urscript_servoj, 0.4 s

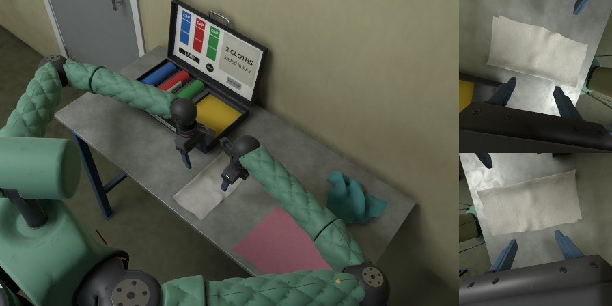R joints 82 46 -89 123 86 -77 -16, 629 -80 103, 0 22 -98, 100 4 1, 76. L joints 76 45 -82 124 83 -81 -10, 619 74 102, 0 -22 -97, -100 -4 1, 76. Torso joints 666. Base. Camera -34 -569 1317, 49 37 -79, 64 -77 3
servoj([1.4354, 0.7968, -1.5490, 2.1408, 1.4951, -1.3416, -0.2760]) # right
rq_move(80) # right
servoj([1.3320, 0.7898, -1.4344, 2.1639, 1.4500, -1.4115, -0.1725]) # left
rq_move(79) # left
set_torso([0.666])
set_base([0.000, 0.000, 0.0000])

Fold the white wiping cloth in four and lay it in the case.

servoj([1.4270, 0.8079, -1.5454, 2.1568, 1.4868, -1.3312, -0.2272]) # right
servoj([1.3320, 0.7854, -1.4341, 2.1520, 1.4501, -1.4081, -0.2246]) # left
set_base([0.000, 0.000, -0.0002])
